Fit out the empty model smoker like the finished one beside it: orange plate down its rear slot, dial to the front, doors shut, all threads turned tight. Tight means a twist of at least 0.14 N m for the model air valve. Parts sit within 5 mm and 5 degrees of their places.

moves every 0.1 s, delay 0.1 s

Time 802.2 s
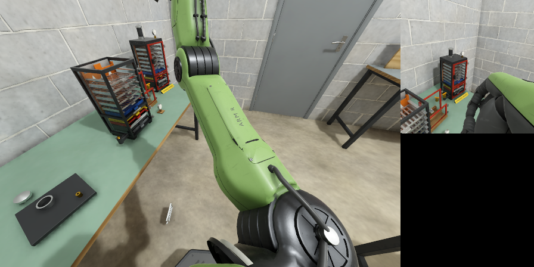C542 R463495391451586512501486599000t518539601i521552601m507544564r490538558e491525333 E458542

R497497496
hold
hold
hold
R497499497
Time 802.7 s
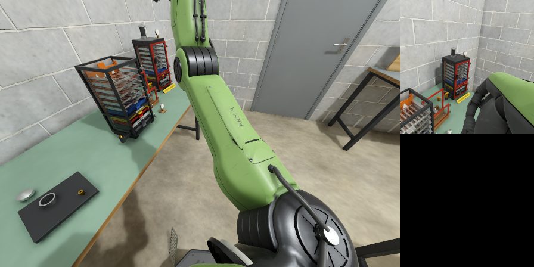C541 R463495391451586512501486599000t518539601i521552601m507544564r490538558e494525334 E458542

hold
hold
hold
hold
hold
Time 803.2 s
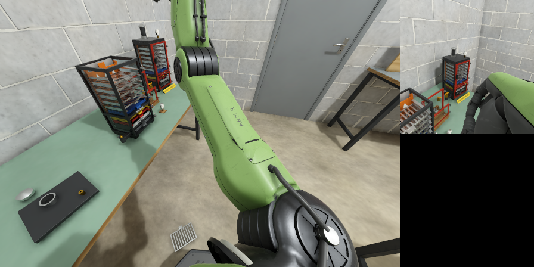C541 R463495391452587513501486599000t518539601i521552601m507544564r490538558e494525334 E458542

hold
E505507
E520530
E542561
E560588
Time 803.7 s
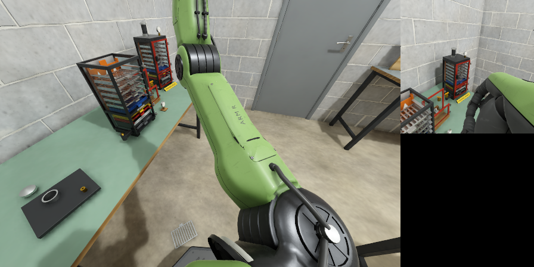C543 R466495392452587514503486599000t518539601i521552601m507544564r490538558e496524334 E459543

E565596
E555581
E534551
hold
hold
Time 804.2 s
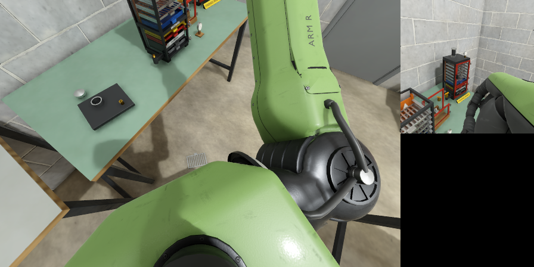C567 R513487400458587526530486594000t518539601i521552601m507544564r490538558e526517336 E475567

hold
hold
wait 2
E494498
E473491
E443481
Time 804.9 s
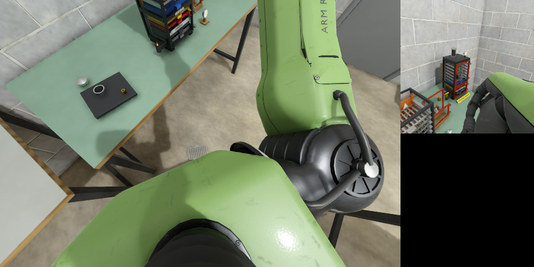C568 R515487400458587527531486594000t518539601i521552601m507544564r490538558e527516337 E476569

E415472
E404469
E417473
E447482
hold
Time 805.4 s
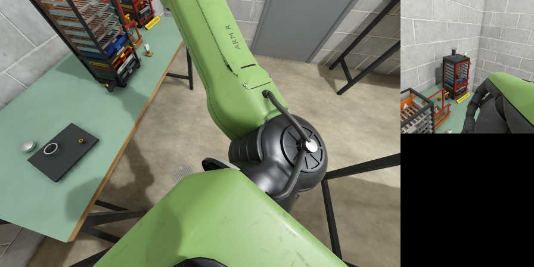C561 R449489392451587508492486599000t518539601i521552601m507544564r490538558e485519338 E453561

hold
hold
hold
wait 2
R495510506500501500500t499490506i497512506m500500507r500501506
R490521514499502500500t499482506i497518507
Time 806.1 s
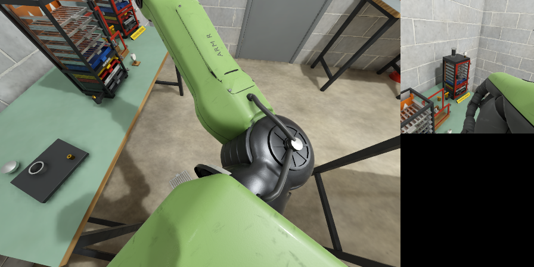C559 R440489388450587506487486598000t518539601i521552601m507544564r490538559e479519337 E450560

R484537524498504499500t498481505i496521505m500500506
R481547529498504499500i497516502m500500505r500502503
R481555530499505499500t498493500
R483557529499505499500
R485559528499505499500t500498500
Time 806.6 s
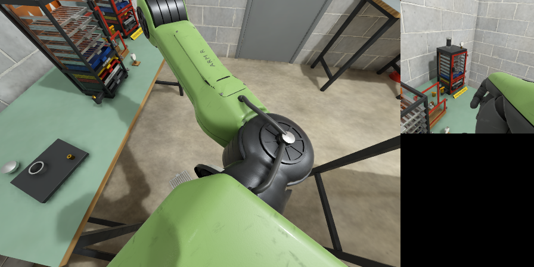C559 R432511401452588507493488599027t515518607i516577608m507543574r490540566e477532340 E450560

R487561526499505498500
R489563523499505498500
R491563521499504498500
R494564519499504498500
R497565518500504498500
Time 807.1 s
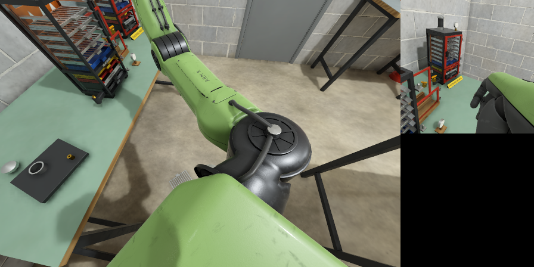C559 R426542413456589509501491600029t516517607i516578608m507543574r490540566e477553342 E450560

R499566515500504498500
R501566513500504498500
R503566510500504498500
R505566509500503498500
R508566506500503498500
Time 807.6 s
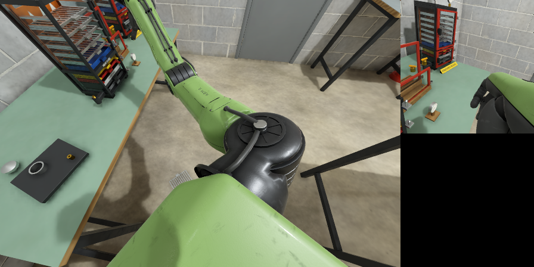C559 R426577421460591511507491599029t516517607i516578608m507543574r490540566e482573341 E450560

R510567504500503498500
R513566501500503498500
R515566500500502498500
R517565497500502498500
R519565495500502498500
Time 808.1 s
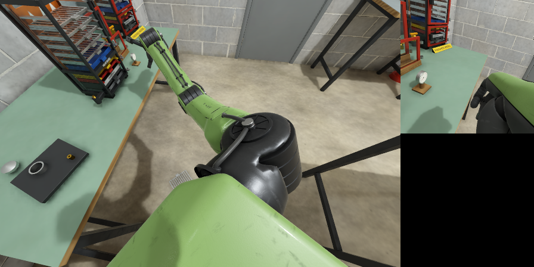C559 R432611422463592513511491599029t516517607i516578608m507543574r490540566e490591337 E450560

R521563492500501498500
R523562491500501498500
R525561488500501498500
R527560486
R529559484500500498500
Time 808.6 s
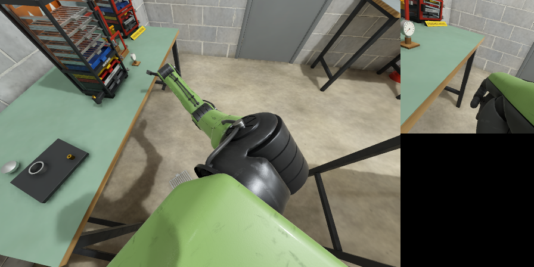C559 R444643417467593513513491599029t516517607i516578608m507543574r490540566e502606329 E450560

R531557482499500498500
R533555479
R535553477499500499500
R536551476499499499500
R538550474499499498500
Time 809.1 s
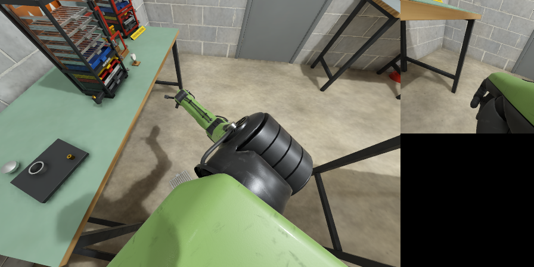C559 R461671407469594512512492599029t516517607i516578608m507543574r490540566e517617320 E450560

R539547472498499499500
R540545470498499499500
R541542468498499499500
R543540466498498499500
R544537464498498499500
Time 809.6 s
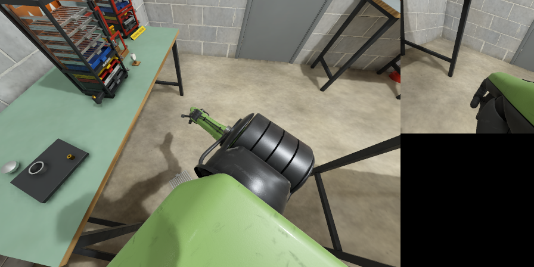C559 R481695392471595508510494599029t516517607i516578608m507543574r490540566e533623309 E450560

R545535463497498499500
R544531464497499500500
R541526465497499500500
R532519471498499500500
R522513479498499500500
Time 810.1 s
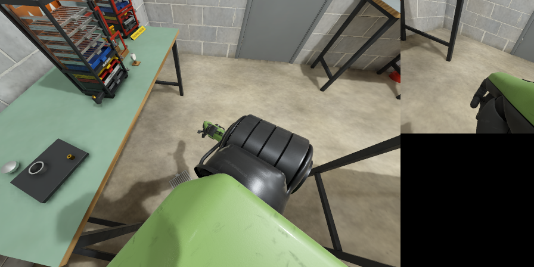C559 R504711374471596503507499600029t516517607i516578608m507543574r490540566e549624298 E450560

R511506489
R504502496
R500500500
hold
B500500501
B500500506
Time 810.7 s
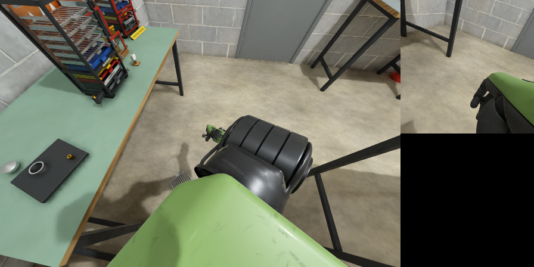C559 R508713370471596502507500600029t516517607i516578608m507543574r490540566e553623295 E450560

B500500515
B500500526
R499500500 B500500537
B500500547
R499500500 B500500557
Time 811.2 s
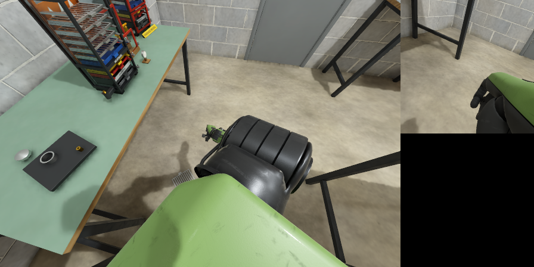C559 R508713370471596502507500600029t516517607i516578608m507543574r490540566e554623294 E450560

B500500565
R499500500500499500500 B500500571
B500500576
R499499500 B500500580
B500500584
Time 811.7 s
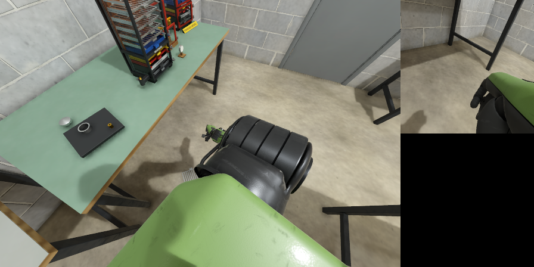C559 R507713370471596502506500600029t516517607i516578608m507543574r490540566e555623294 E450560

B500500586
R500500500 B500500585
B500500583
B500500579
B500500575
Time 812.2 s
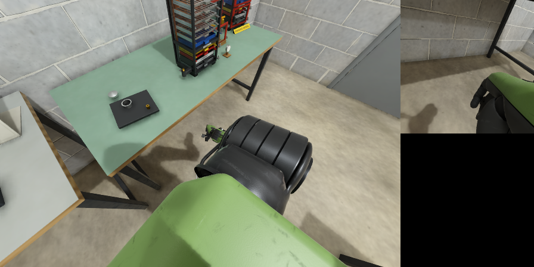C559 R507713370471596502506500600029t516517607i516578608m507543574r490540566e555623294 E450560

B500500569
R501500500500500500500 B500500561
B500500553
B500500543
B500500533
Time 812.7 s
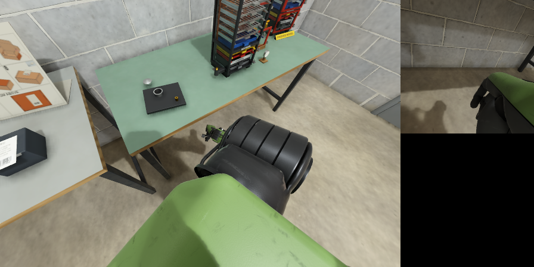C559 R507713370471596502506500600029t516517607i516578608m507543574r490540566e554623294 E450560

B500500522
R501500500 B500500511
R502500500
hold
hold
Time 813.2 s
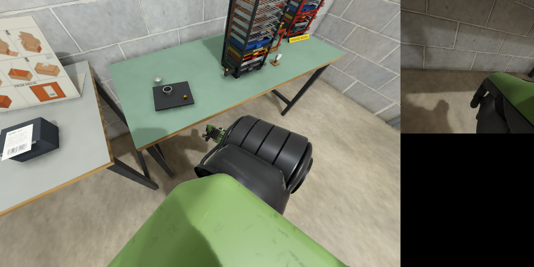C559 R508713370471596502506500600029t516517607i516578608m507543574r490540566e553623295 E450560

hold
B500500501
B497500504
B494500508
B489500514
B485500520
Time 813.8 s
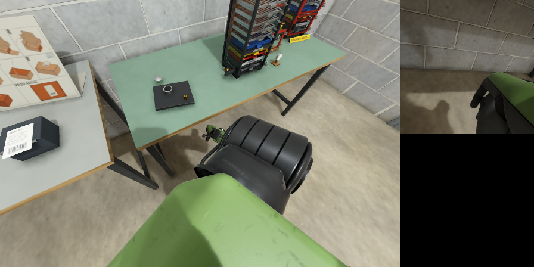C559 R508713370471596502506500600029t516517607i516578608m507543574r490540566e553623295 E450560

B481500526
R499500500 B477499530
R499500500 B473499536
B469499540
B465499544
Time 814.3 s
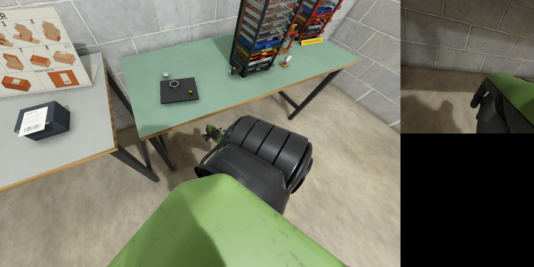C559 R508713370471596502506500600029t516517607i516578608m507543574r490540566e553623295 E450560

B461498550
B458498555
R499499500 B455498559
B452497562
B449497567
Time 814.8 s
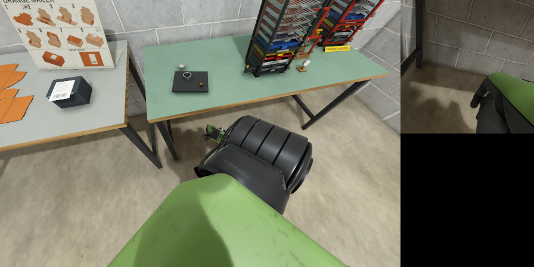C559 R508713370471596502506500600029t516517607i516578608m507543574r490540566e553623295 E450560

B446496570
B443496573
B441496577
B438495578
B436495582
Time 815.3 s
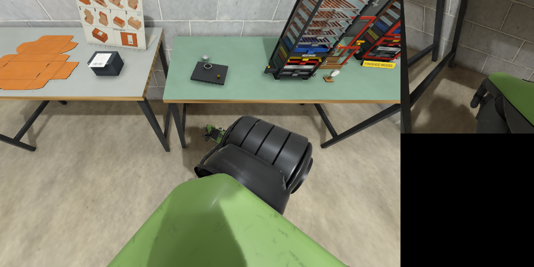C559 R508713370471596502506500600029t516517607i516578608m507543574r490540566e553623295 E450560

R499500500 B435495584
B434495585
B432494587
B431494589
B430494590
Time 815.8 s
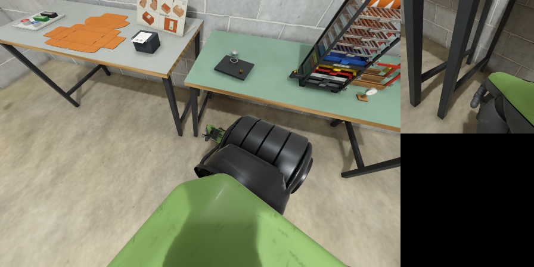C559 R507713370471596502506500600029t516517607i516578608m507543574r490540566e553623295 E450560

B430494590
B429493591
B430493591
B430493589
B430494587
